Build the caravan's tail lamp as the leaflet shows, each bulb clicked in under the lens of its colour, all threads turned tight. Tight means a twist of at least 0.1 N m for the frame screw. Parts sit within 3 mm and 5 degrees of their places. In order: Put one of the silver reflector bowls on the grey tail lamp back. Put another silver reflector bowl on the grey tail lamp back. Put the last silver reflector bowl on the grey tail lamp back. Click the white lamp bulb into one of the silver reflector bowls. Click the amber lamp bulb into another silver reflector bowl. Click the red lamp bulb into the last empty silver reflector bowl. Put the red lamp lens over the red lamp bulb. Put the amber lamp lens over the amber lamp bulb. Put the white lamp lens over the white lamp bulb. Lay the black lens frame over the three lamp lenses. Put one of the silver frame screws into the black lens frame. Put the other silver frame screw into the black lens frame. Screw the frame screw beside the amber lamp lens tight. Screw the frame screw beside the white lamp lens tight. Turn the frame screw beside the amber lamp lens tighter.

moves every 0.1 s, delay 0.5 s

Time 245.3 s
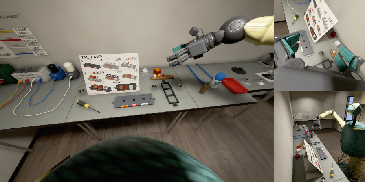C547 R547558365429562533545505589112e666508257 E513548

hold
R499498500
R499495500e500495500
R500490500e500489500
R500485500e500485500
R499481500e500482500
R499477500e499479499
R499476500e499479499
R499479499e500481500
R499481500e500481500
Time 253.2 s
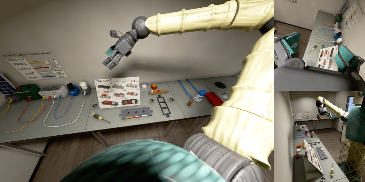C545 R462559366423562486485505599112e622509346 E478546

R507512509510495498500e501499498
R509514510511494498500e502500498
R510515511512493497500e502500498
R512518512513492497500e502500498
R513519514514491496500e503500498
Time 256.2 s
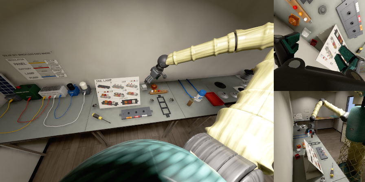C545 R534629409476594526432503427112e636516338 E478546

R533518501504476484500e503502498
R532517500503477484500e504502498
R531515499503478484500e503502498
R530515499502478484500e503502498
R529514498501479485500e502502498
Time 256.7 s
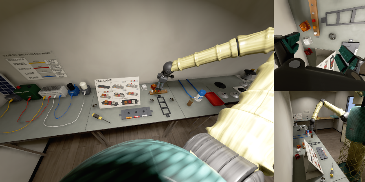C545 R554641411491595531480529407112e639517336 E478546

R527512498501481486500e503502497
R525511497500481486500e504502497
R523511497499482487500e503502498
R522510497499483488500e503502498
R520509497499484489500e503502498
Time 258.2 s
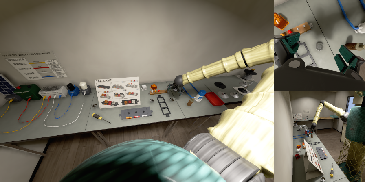C545 R594661409519590540584507446112e645521332 E478546

hold
hold
R500499500
hold
hold
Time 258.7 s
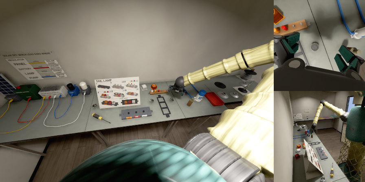C545 R598663408521589540589500455112e645521332 E478546

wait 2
R499510499500500500460
R499521499501499500460e507523506
R499527500501499500460e509529506
R499527500500500500472e507528507
R499521499e506522505
R499512499
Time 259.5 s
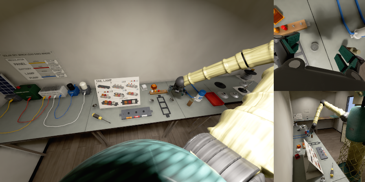C545 R598663408521589540589500454112e645521332 E478546

R498506498
R498501499
hold
hold
hold
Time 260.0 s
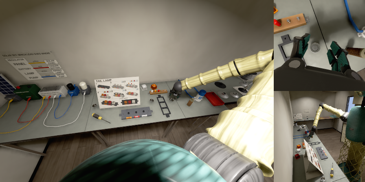C545 R597676408521589541589500455066e648534335 E478546

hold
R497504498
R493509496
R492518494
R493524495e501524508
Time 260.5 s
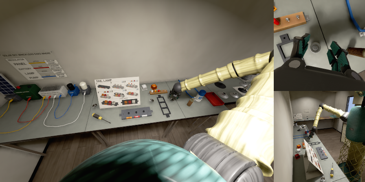C545 R598677408521589541589500455066e649536336 E478546

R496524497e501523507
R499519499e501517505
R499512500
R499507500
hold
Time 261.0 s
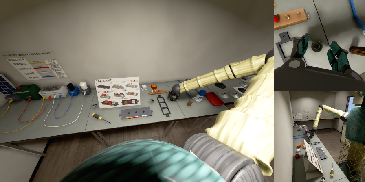C545 R595682407521589541589500455066e649540338 E478546

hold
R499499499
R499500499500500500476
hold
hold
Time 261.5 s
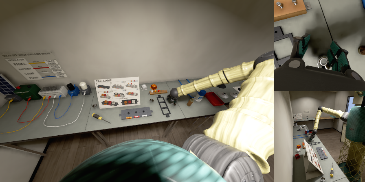C545 R594692406521589541589500455066e648548341 E478546

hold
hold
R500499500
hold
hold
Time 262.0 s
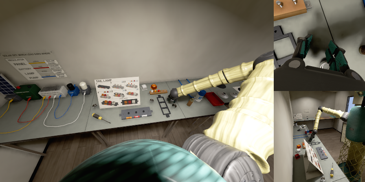C545 R594692406521589541589500455043e648548341 E478546

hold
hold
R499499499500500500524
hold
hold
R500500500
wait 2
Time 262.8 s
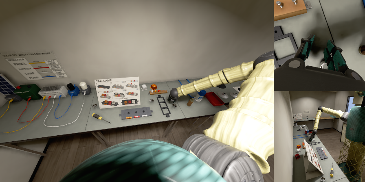C545 R594692406521589541589500455042e648548341 E478546

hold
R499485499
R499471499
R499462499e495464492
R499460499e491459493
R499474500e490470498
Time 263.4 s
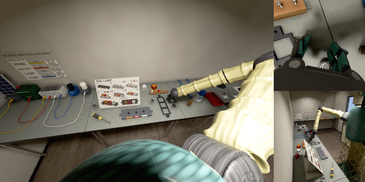C545 R594692406521589541589500455066e648548341 E478546

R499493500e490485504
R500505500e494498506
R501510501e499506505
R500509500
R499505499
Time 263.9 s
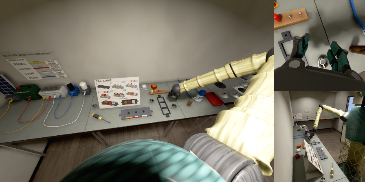C545 R594677406520589541589500455066e647535337 E478546

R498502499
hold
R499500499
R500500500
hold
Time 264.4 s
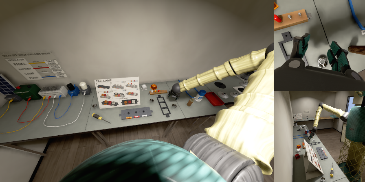C545 R594678406521589541589500455066e644533339 E478546

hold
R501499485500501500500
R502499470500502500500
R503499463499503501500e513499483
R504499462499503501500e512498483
